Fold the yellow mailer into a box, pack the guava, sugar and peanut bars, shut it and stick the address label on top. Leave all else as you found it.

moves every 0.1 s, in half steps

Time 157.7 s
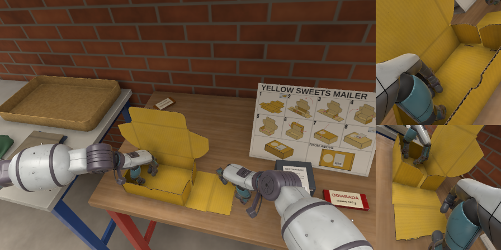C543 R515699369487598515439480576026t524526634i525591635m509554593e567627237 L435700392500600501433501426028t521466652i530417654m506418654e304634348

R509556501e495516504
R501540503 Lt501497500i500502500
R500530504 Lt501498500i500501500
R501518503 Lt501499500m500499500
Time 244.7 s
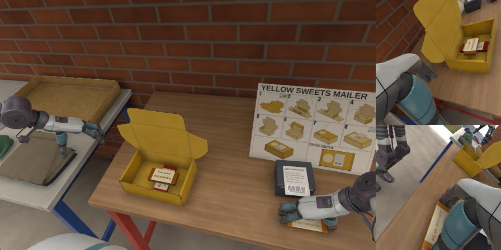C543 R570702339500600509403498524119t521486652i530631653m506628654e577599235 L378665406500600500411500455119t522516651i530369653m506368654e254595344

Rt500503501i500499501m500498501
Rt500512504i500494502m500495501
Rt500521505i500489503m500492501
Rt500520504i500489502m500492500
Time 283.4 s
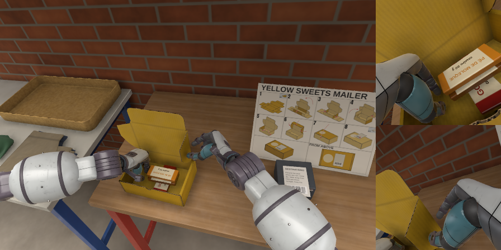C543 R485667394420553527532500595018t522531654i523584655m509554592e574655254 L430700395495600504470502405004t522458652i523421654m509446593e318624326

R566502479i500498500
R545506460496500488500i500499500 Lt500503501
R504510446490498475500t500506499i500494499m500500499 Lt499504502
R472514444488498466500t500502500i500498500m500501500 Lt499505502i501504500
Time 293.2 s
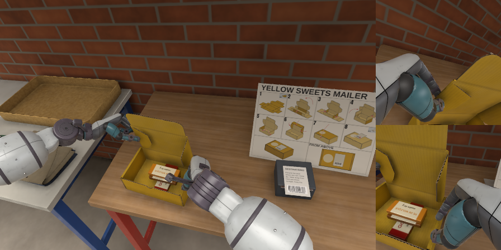C543 R476682372455588515532500595011t520535653i523579655m509555593e574653257 L431664414581552475470500405000t521453650i525434652m509444578e307620317

Rt495500500
Lt504481493
Rt496500500i499504501
hold
Ri499505500
Rt497500499
L502504504
Rt497499500
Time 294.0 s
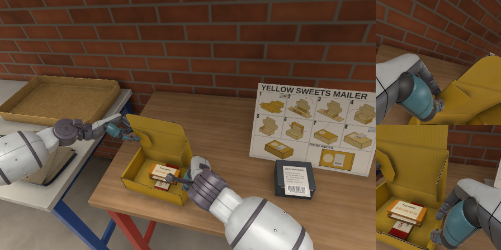C543 R476682372455588515531500595012t520536653i523580654m509555593e574653257 L431664414581553474470500405000t521453651i525434652m509444578e307620317

hold
Rt498500500 Lt505480493i503519492
hold
Ri499505501 L501504503
Ri499505502
Rt498500501
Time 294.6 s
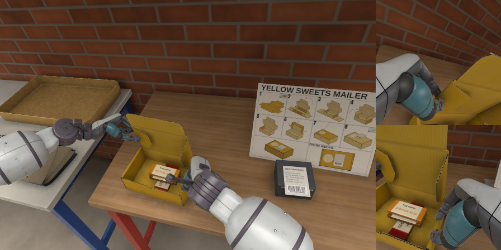C543 R476682372455588515531500595012t520535653i523580654m509555593e574653257 L431664415581552474470500405000t521452651i525434653m509444578e307620317

hold
Rt499501500 Lt505483494i503517493
Rt499500500i499506501 Lt502493498i501507498
Lt500501500i500500499
R496530502i499507501 Li500499500
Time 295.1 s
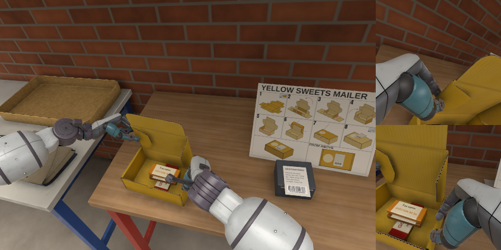C543 R476682372455588515531499595011t521535653i523579655m509555593e574653257 L431664415581553474470500405000t521453651i525433653m509444578e307620317

hold
Ri498507501 Lt501500500i500501500
Rt499500500 Lt501501500i500500499
Ri498507501 Lt502504500i500498499
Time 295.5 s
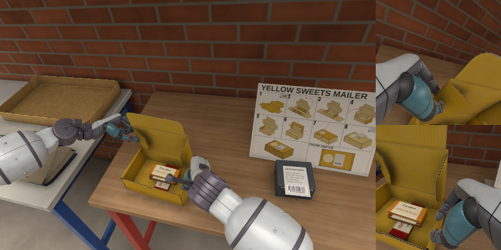C543 R475682372455588515531499595011t521536653i523580655m509555593e574653257 L431664415581553474470500405000t520455652i524429654m509444578e307620317

hold
Lt502503500i500500499
Ri498507501 Lt502503499i500500499m500500502
L496500500t502505500i499495500m500501506
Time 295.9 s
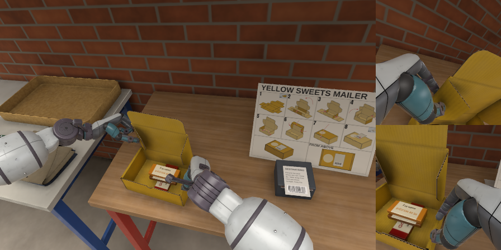C543 R476682372455588515531499595012t521536653i523580655m509555593e574653257 L431664414581553474470500405005t521460651i524426653m509444579e307620317

L490498493t502507501i499492501m500501504
L481498497t501509502i498490501m500501508
Rt499500500 L475502510t501508502i499492501m500499505
L471506519t500504501i499494501m499500508
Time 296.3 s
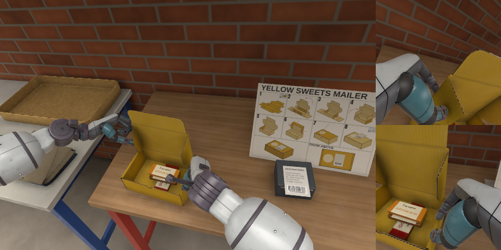C543 R476682372455588515531499595012t521536653i523580655m509555593e574653257 L427663414581553475470501405019t523470653i523415654m509445587e304619315

Rt500500501 L470506521t499498500i499498500
L457504527t500489498i501507499m500501502
L439502532499500502500t499497500i500502500m500500501
Rt499500500 L450474525504500512500t499497501i500504501m500500501
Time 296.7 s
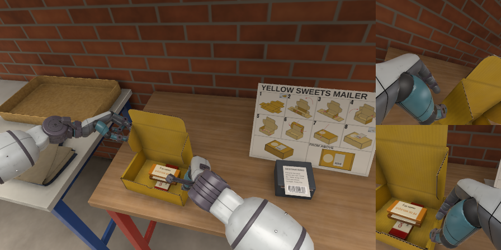C543 R476682372455588515531500595012t522536654i523581655m509555593e574653257 L419663418581553474470500405013t522464652i523416654m509446592e304620314

L480436513510502525500t499499501i500505501e482432505
L502406504513502535500t500497500i501506500e484412511
L507404500514500538500t500495500i501506500
L504408500514500538500t501496499i501505499
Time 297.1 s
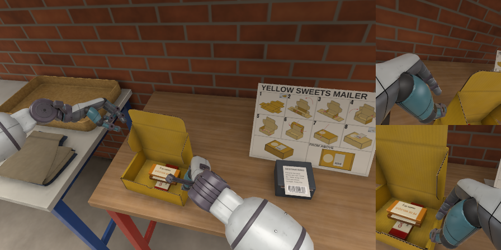C543 R476682372455588515531500595012t522536653i523581655m509555593e574653257 L416647419568570479469502405008t521462653i523421655m508446593e301606315

Rt498500500 L504408500515500536500t501488497i502512497m500500497
L509408501515502536500t500499500i500501500m500500501
L513412499514502538500t500498500i500502500m500501500e517452525
Ri499505502 L528424494514502538500t499505502i499495502m500500502
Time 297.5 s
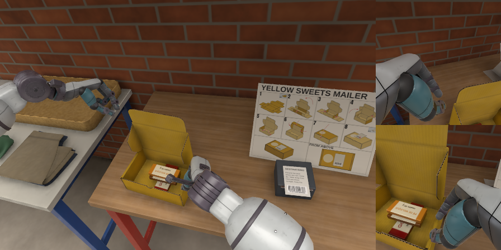C543 R476682372455588515531499595012t522536653i523581655m509555593e574653257 L417629418548587487468504405000t522457652i524427654m508446592e302596318

L544436488514500538500t499503501i499498501
L563454479514500538500
L578466472514500538500
Ri499506501 L588476467514502538500
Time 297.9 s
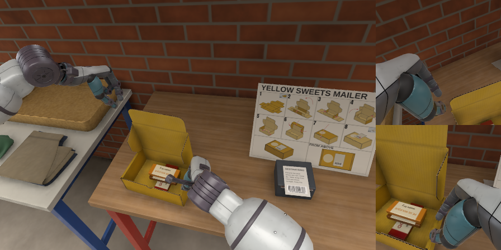C543 R476682372455588516532499595012t522535654i523580656m509555593e574654257 L427618413524597498467506406004t521459653i524425655m508446593e310590327

L593482467515502536500e575470560
Ri499506500 L594492468512502529500e577472557
Rt498501499 L594506468506502520500e576484552
L585518472502502511500e568496542
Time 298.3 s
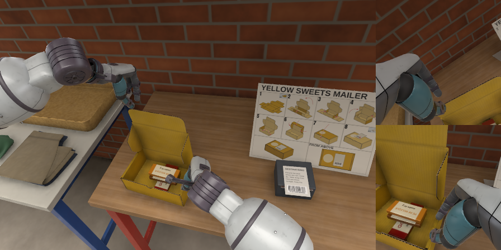C543 R476682372455588516532499595012t522536653i523581655m509555593e574654257 L444615406505600506465507407004t521460653i524425655m508446593e325585338

L572526477e556502531
L544520488
Rt497501500
hold
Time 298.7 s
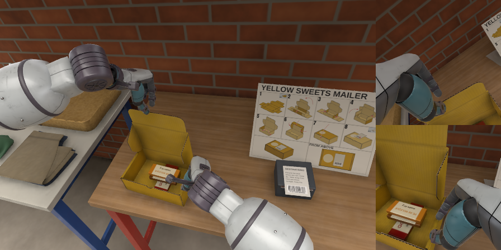C543 R476682372455588516532499595013t522535653i523581654m509555593e573653257 L454618402503600507465507407004t521460653i524425655m508446593e333586343

hold
Rt497501500
hold
hold
Rt497502500 L502508508
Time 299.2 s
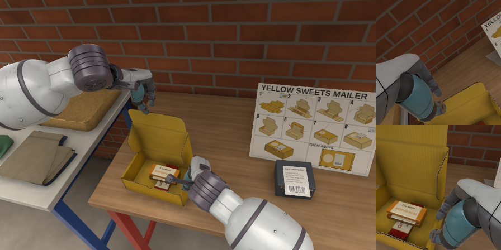C543 R476682372455588516532499595012t522535653i523581655m509555593e574653257 L454618402503600507464507407004t521460653i524425655m508446593e333586342

L502508511
hold
hold
hold
R497528501i499504502 L502514511
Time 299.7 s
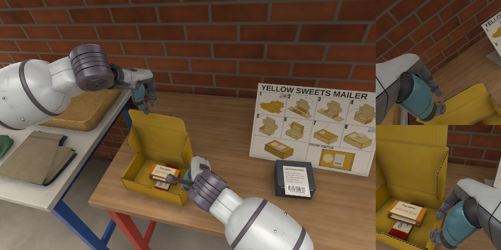C543 R476682372455588515532499595012t522536653i523581655m509555593e574653257 L454618403503600506464507407004t521460653i524425655m508446593e333586343

R498528499 L505522515
L505528518
Ri499504501 L505526518t500497500i500503500
L503520514t500494500i501506500
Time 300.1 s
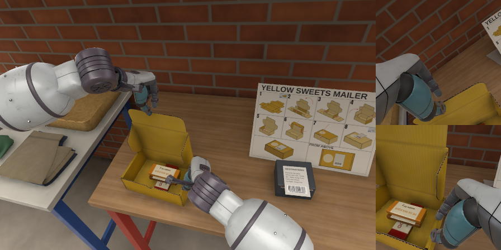C543 R476682372455588517532498595011t521537653i523580656m509555593e574653256 L455622405503600506464507407004t521460653i524425655m508446593e334588343

Rt498500500 L500512507t500494500i501506500
L500506504t500494500i501507500
Ri498504500 Lt500495500i500506500
Rt498499500
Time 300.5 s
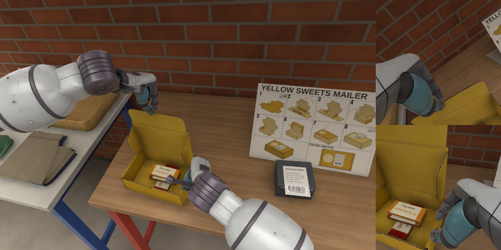C543 R476682372455588517532498595011t521537653i523581655m509555593e574653256 L455623406503600506464507407000t521452654i525433656m508446593e334589343

Rt499499500 L501504503t501493497i502509497m500500499
Rt499498501 L497508493503500499500t501490496i502511496m500501496
L492512483507500497500t501496499i501505499
Rt499498501 L488514478509500497500t500496499m500500496
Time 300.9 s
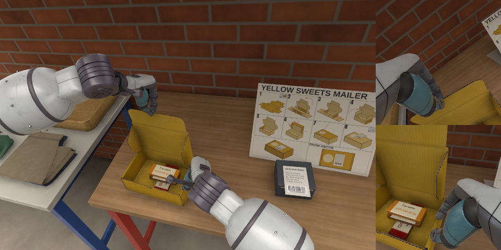C543 R476682372455588516531499595011t521537653i523581655m509555593e574653256 L455624404504600509465510407000t521451653i525435655m508446590e332589342

L488516478512500496500t500497499i500503499m500500496
L492522483515500495500e472512484
Rt499497500i499502500 L494528487519500493500i501504499m500499497e469516482
L494532484519500493500i501503499m500499499
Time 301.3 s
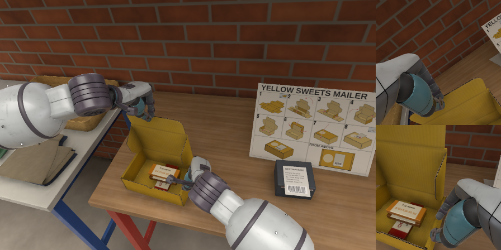C543 R476682371455588516531499595011t522537653i523582655m509555593e574654256 L453626400508598520465522409000t521452653i525436655m508446586e326592339

Rt498496500 L491536480517500492500
Rt498496501 L491542480516500494500
Rt498495501 L491544480516500494500t500496498
Ri499500500 L491552477518500495500i500499500
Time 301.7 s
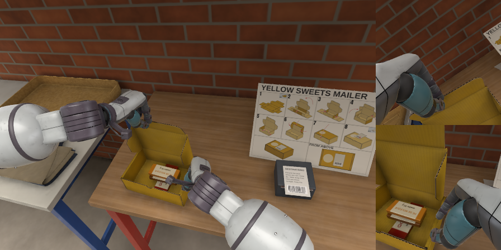C543 R476682371455588516532499595011t522537653i523582655m509555593e574654256 L451628395513593534467536413000t521454653i526438654m508445585e320596334

L491558477522500492500
Ri499500501 L492560478524500492500e477540476
Rt498495501i499500501 L493560481525500490500e482542476
Rt498495501 L496558488525500490500i500498500e485546479
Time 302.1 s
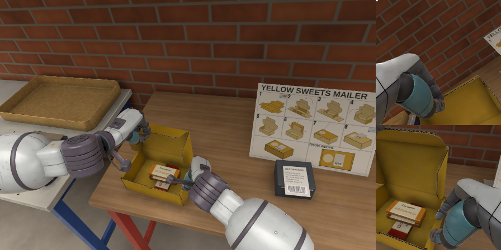C543 R476682372455588516532499595011t522536653i523580655m509555593e574653256 L449637390519585549470553421000t521454653i526439654m508445585e315604329

L498560492523500491500t500496498e490550482
Rt498495501 L500558500520500491500e497544486
L501550503516500494500t500496499
L501512503509500497500
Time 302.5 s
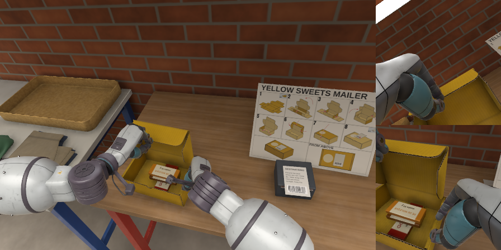C543 R476682372455588516532498595011t522536653i523580655m509555593e574654256 L449647389524576561474565429000t521455653i526439654m508445585e313612326

L501468503i500498500
Ri499502500 L503444507
L504442512e503472509
L510446525i500497500e507472514
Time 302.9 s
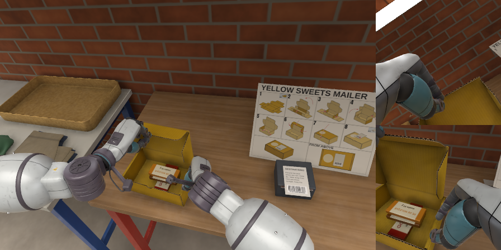C543 R476682372455588516532499595011t522536653i523580655m509555593e574654256 L449637389524574562474567430000t521454653i526439654m508445585e313609327

L511450538497500501500t500497499e515472517
L516462549487500506500t500505500i499488503m500500502e523468524
L516470553474500511500t500519501i498475504m500500505e528458530
Ri499502500 L519478555465500513500t500528500i497467502m500500507e537454536
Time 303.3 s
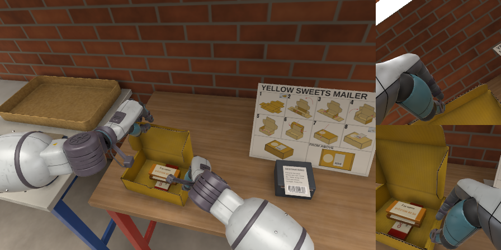C543 R476682372455588516532499595011t522536653i523580655m509555593e574653257 L452629397521581555472559425003t521461653i526429657m508445588e317603331

L520482554462500514500t500525500i497471499e543454537
L519490552462500514500t500517499i497484497e544458535
L516496546464500512500t501508499i498494498e546464532
L512504536464500512500t501501499e545470529
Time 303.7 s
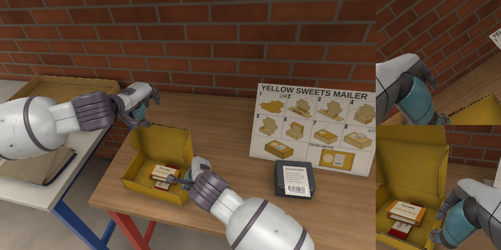C543 R476682372455588516531499595012t522536653i523581655m509555593e574653257 L455627406513594533467535412043t521487653i522402656m508445593e326594339

L510510525464500512500t501497500i500501499e545474527
L503530507469500511500t501496500e531488518
L495544492477500509500t501495501e512500508
L494538491487500506500t501495501
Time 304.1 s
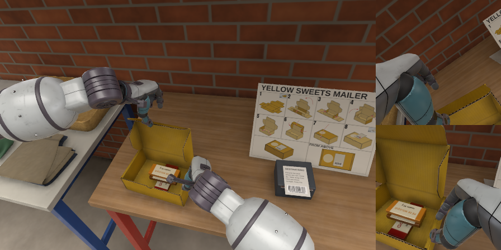C543 R476682372455588516531499595012t522536653i523581655m509555593e574653257 L456632407505599512465513407039t521484653i522403655m508445593e332591342

L497518498t501495501
Rt497494502i499501501 Lt501496500i500501500
Lt501497500
Rt497494501
L500502507
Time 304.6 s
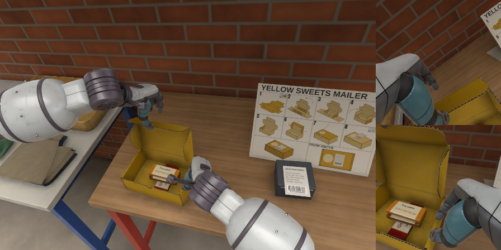C543 R476682372455588516531499595011t522536654i523580655m509555593e574653257 L455633406504599509465510407035t522479653i522404655m508445593e333591342

L502482511
L505464518t500499500
L511476531
L513506542t499500500
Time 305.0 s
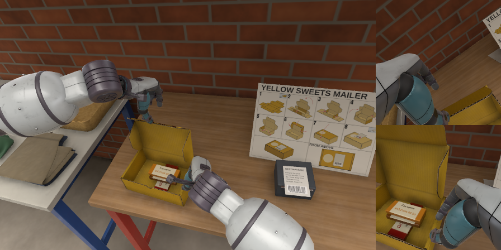C543 R476682372455588516532499595011t522536653i523580655m509555593e574654257 L456628408504599510465510407034t522479653i522404655m508445593e335590343

Ri499502500 L510532535t500501500
L504544517
Rt497494501 L493540488e490510493
Ri499502500 L485530469500500500500t500499500e477504488
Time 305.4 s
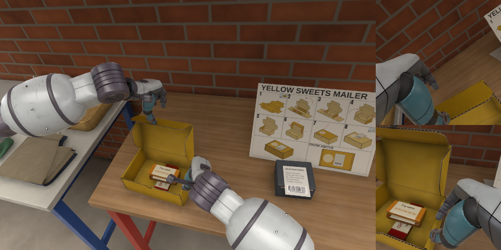C543 R476682372455588516532499595011t522536653i523580655m509555593e574653257 L457634411504600509465510407036t522481653i522404655m508445593e336592344

L482520458498500499500e474502485
L481524456497500501500
L481526459496500502500
Rt497493501 L484530459494500501500
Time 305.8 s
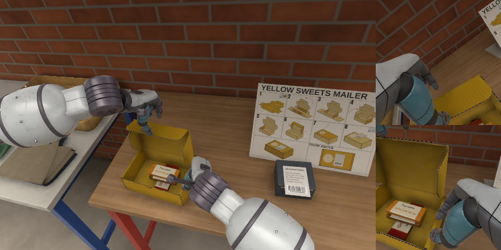C543 R476682372455588515531499595011t522536653i523581655m509555593e574653257 L454638402503600508465509407036t522481653i522404655m508445593e331593341

L484534461494500501500
L485538464
L487540468497500501500
L486544470e482508488
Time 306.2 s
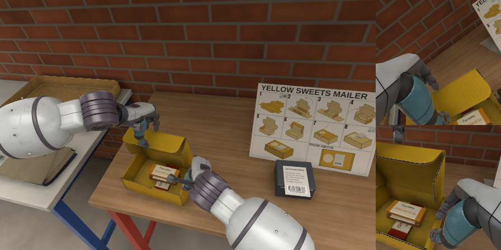C543 R476682372455588515531500595011t522536653i523581655m509555593e574653257 L451644394503600506465506407035t521480653i522404655m508445593e327596339

Rt496493501 L488546471500500500500
L490546475
L494532487i499502500
L497516498500500500500t501496500i500503500
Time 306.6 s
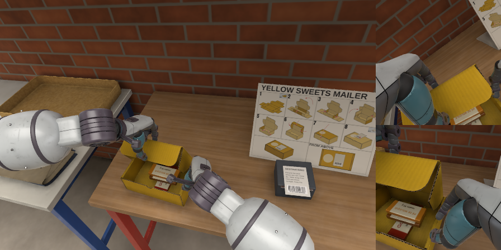C543 R476682372455588515532499595011t522536653i523581655m509555593e574653257 L449651388503600506465507407038t521482653i521402655m508445593e324598336

Ri499501501 Lt501492499i501507499m500500497
Lt501490499i501509499m500501496
L500508504500500500500m500500496
Rt496493500 L498518499504500498500m500500496
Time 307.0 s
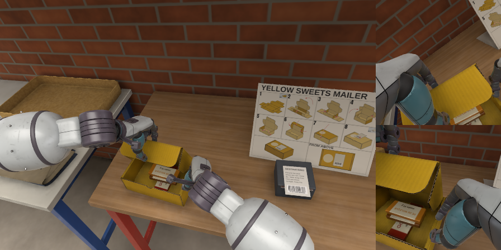C543 R476682372455588516532499595011t522536653i523580655m509555593e574653257 L448652388503600506465507407037t521482653i521403654m508446589e323598336

Ri499503500 L497530493509500497500i501508500m500500496
L495538490509500497500t501491499i501507500m500500496
L495542490512500496500t501492499i501506500m500500496
L494542491516500494500m500500496
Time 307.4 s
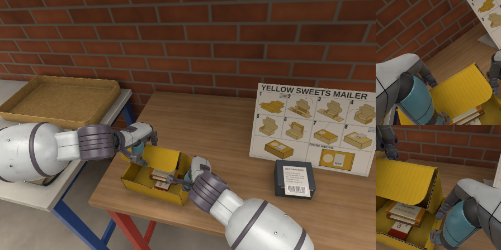C543 R476682372455588516532499595013t521535653i523580655m509555593e574654256 L448656386506599514465515407035t521480653i522405654m508445584e320602334

Ri499502501 L494544487523500491500m500500497
Rt497495501 L493542486527500491500t500496500i500503500m500499499
L492544483528500490500t500497500i500501500m500500501e480536475
L494544484529500488500t500498500m500500503e480538475
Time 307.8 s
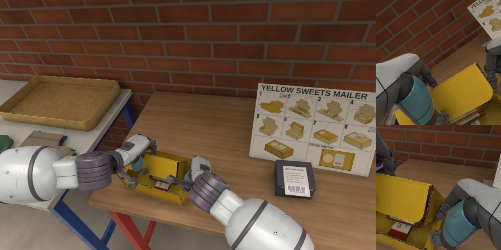C543 R476682372455588517532498595013t521534653i523580655m509555593e574654256 L446664382512594531467533412033t522479653i522406654m508445581e316609329

Rt497496502 L495540485529500488500i500499500m500501504e483540475
L497530491519500493500t500499500m500500505
Rt497496501 Lm500500504
R496528500t498496501i499502500 L501506506503500499500t501500500m500500503
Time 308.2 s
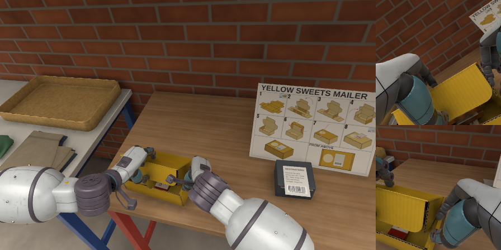C543 R476682372455588516532499595012t521535654i523581655m509555593e574653256 L446668380517589543469546417033t521479653i522405654m508446587e314614326

Lm500500503
hold
L500506507m500500502
Rt498496500 L499514502507500497500i500499500
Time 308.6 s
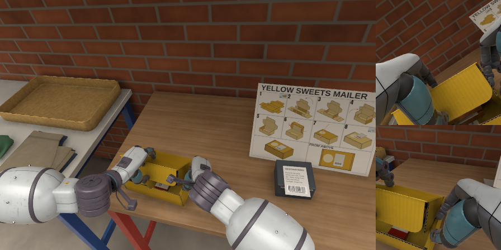C543 R476682371455588515531499595012t521536654i523581655m509555593e574653256 L446668380517588544469547417034t521480653i522405654m508446590e314614326

L498522496513500494500
L494530491519500493500t501501500m500500503
L494530491519500493500
L497526493516500494500m500500503
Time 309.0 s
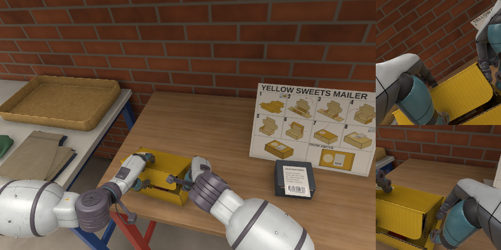C543 R476682372455588516532499595012t521535653i523581655m509555593e574653256 L445672378521582554472558423035t521481653i522404654m508446593e312620322

L500516500t500500501
Lm500499501
Rt498497501 L500504507503500499500
Ri499501501 Lt501498500m500500499
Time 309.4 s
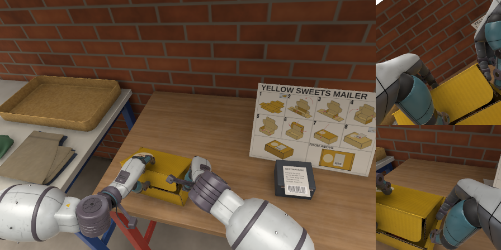C543 R476682372455588516532499595012t521535653i523581655m509555593e574653256 L445673377522580556472560425037t521482654i522404654m508445594e312622321

hold
R500502504500500500500i499501500 L500504504
Rt498498500 Lt501498500
L501502503500500500500
